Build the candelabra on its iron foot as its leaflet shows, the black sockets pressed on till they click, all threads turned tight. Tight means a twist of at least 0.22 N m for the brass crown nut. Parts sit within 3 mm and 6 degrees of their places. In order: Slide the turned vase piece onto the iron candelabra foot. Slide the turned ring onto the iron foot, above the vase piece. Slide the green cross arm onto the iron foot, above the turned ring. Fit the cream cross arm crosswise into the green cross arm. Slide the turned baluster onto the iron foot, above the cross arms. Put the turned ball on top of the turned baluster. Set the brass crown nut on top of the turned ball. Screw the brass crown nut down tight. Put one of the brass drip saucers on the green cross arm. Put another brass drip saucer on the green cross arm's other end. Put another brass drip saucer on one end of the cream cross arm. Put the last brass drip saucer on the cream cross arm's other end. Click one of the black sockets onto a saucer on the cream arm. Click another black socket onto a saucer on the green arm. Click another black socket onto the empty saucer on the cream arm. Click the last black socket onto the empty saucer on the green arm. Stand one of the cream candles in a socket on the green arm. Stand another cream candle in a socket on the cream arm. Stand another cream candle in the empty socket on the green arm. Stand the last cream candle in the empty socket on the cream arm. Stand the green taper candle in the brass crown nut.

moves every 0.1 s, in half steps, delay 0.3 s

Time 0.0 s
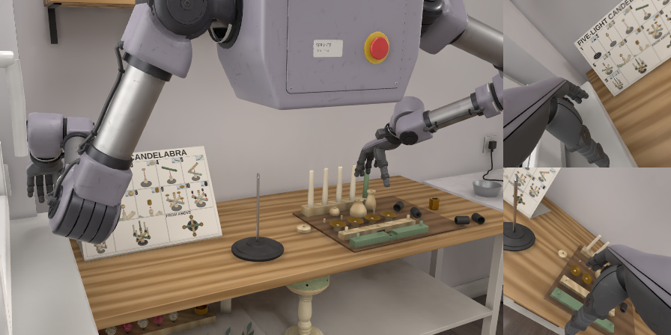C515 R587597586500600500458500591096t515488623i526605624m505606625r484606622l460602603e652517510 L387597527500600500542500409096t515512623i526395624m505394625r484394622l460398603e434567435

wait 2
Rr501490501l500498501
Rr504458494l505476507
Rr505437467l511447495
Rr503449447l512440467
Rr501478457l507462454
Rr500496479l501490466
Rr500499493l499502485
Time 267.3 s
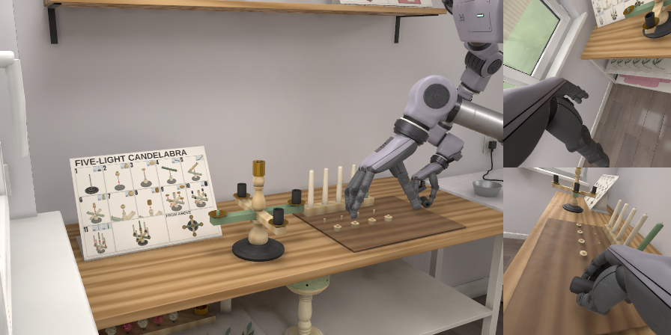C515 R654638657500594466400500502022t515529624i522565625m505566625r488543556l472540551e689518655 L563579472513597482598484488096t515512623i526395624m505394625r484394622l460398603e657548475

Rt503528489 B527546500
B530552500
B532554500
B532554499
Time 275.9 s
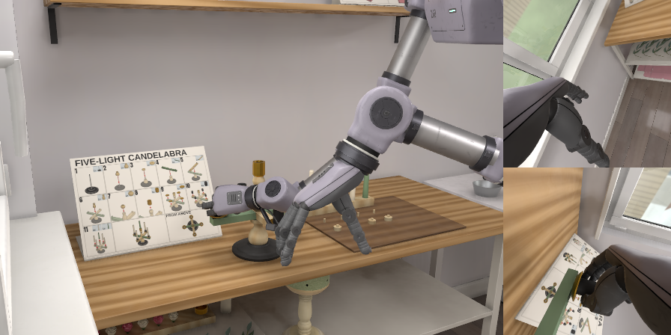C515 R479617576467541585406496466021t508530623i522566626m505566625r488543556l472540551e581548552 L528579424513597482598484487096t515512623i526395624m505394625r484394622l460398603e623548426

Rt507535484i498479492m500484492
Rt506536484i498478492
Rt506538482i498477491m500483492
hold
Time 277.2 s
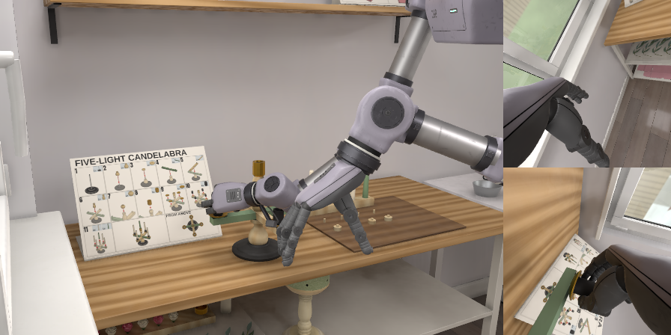C515 R478616577468542585406497466025t511526624i522567626m505566625r488543556l472540551e581548552 L528579423513597482598484487096t515512623i526395624m505394625r484394622l460398603e623548426

Rt503496500r500499505l501498505
Rt504497501m500502501r500499505l501498506
R503500495t503498501i500502500m500502500r500499505l500499505
R510492476r500499504l500500503
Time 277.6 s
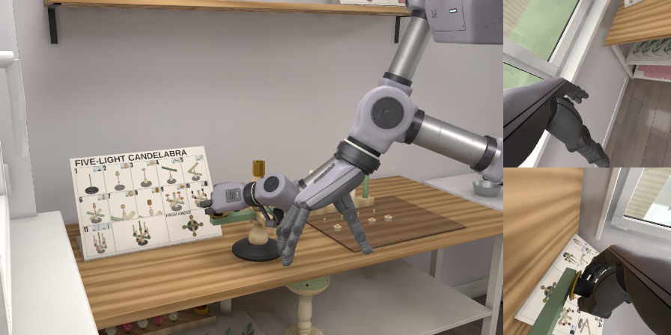C515 R478616577468542585406497466033t512522623i523571626m505571625r488543558l473539553e581548553 L528579423513597482598484487096t515512623i526395624m505394625r484394622l460398603e623548426

R519484456t501500500i500501500m500501500r500498504l500500502
R517476458499502504500t500501500
R509466482498506511500r500499502
R498452525493514519500l500500501
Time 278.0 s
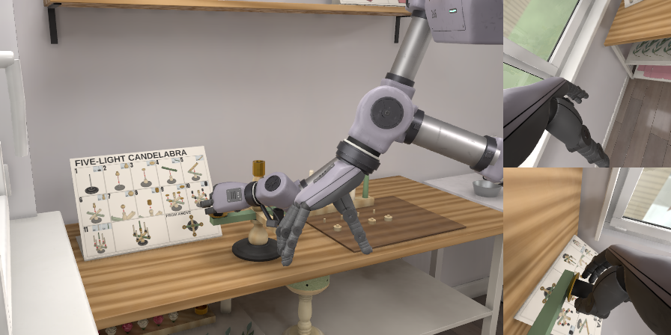C515 R480615572468542585406497466037t515521624i523573626m505572625r489541564l473538558e585549549 L528579423513597482598484487096t515512623i526395624m505394625r484394622l460398603e623548426

R492438558486522527500
R493432588474532535500
R499434602464540539500
R508442606460544539500
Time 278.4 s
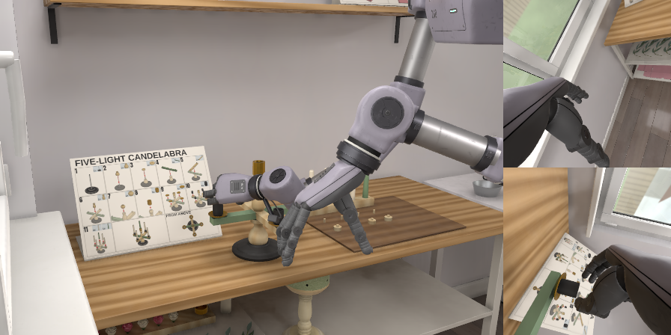C515 R480605575470543585405483476036t515522624i523573626m505573625r489540566l473538560e589550548 L528579423513597482598484487096t515512623i526395624m505394625r484394622l460398603e623548426

R516452605458544540500
R530466604456546538500
R544482604455546536500
R558496604455548534500
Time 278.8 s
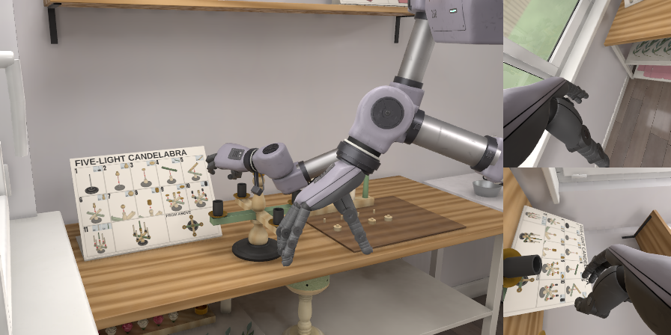C515 R482593597481560577412454514036t515522624i523573626m505573625r489540566l473538560e590551555 L528579423513597482598484487096t515512623i526395624m505394625r484394622l460398603e623548426

R572508601454550530500
R586520597456550526500
R596528595457552524500
R602530596459556521500
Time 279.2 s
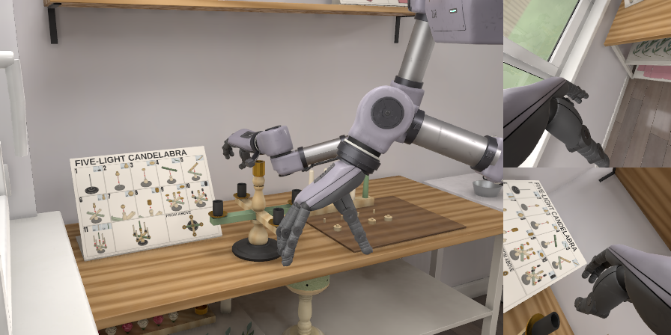C515 R494592618486580558438447558036t515522624i523573626m505573625r489540566l473538560e595551564 L528579423513598482598484487096t515512623i526395624m505394625r484394622l460398603e623548426

R605530593461556519500
R604528588464554512500
R610526586463556508500
R614522582464558504500
